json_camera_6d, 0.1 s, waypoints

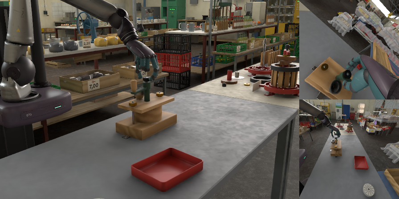R -13 -87 1150, 0 96 29, 83 16 -54, 38, tips 15 20 124, 24 73 125, 7 73 125, -9 40 66, -21 39 60. Base. Camera 446, -1 -96 -28
{"arm": {"position": [-0.013, -0.087, 1.150], "rotation": [0.561, -0.237, 0.793, 0.828, 0.162, -0.537], "gripper": 0.038, "thumb": [0.015, 0.020, 0.124], "index": [0.024, 0.073, 0.125], "middle": [0.007, 0.073, 0.125], "ring": [-0.009, 0.040, 0.066], "little": [-0.021, 0.039, 0.060]}, "base": [0.000, 0.000, 0.000]}

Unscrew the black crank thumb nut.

{"arm": {"position": [-0.012, -0.087, 1.148], "rotation": [0.907, -0.123, 0.402, 0.420, 0.256, -0.870], "gripper": 0.038, "thumb": [0.015, 0.020, 0.124], "index": [0.024, 0.073, 0.125], "middle": [0.007, 0.073, 0.125], "ring": [-0.009, 0.040, 0.067], "little": [-0.021, 0.039, 0.060]}, "base": [0.000, 0.000, 0.000]}
